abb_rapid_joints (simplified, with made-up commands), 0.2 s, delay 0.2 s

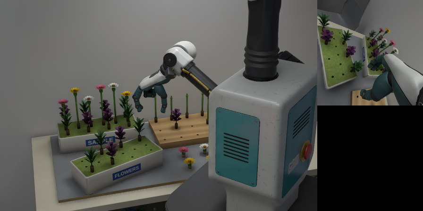R joints 28 31 97 43 -87 -14, 541 -359 182, -1 0 -100, 93 36 -1, 63, tips 15 8 124, 24 86 125, 6 85 125, -10 40 66, -22 39 60. Torso joints 376. Base. Camera -402 876 989, 53 -72 -46, -81 -58 -2
MoveAbsJ [27.9,30.9,96.9,43.2,-87.2,-14.2], v10, fine, tool0;
g_MoveTo 62.8;
Set_thumb [14.9,7.7,124.0];
Set_index [23.9,85.7,125.3];
Set_middle [6.4,85.4,124.9];
Set_ring [-9.7,40.3,66.1];
Set_little [-21.5,38.7,59.7];
Set_torso [375.5];
Set_base [0.0,0.0,0.0];

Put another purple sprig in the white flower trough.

MoveAbsJ [29.5,41.4,85.6,51.2,-79.8,-17.2], v300, fine, tool0;
g_MoveTo 62.9;
Set_thumb [15.0,7.7,124.0];
Set_index [23.9,85.9,125.2];
Set_middle [6.3,85.6,124.9];
Set_ring [-9.8,41.0,65.9];
Set_little [-21.3,38.7,59.7];
Set_base [0.0,0.2,0.0];
